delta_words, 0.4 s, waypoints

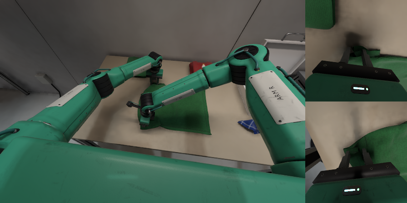R -49 646 302, -14 99 3, 13 -1 99, 39. L 13 654 620, 0 100 0, 99 0 -13, 36. Base. Head 8 55. Camera 1474, 0 82 57, 100 0 0

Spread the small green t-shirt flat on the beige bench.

R down 7 L right 1 down 8 tipaway 0 B500500500
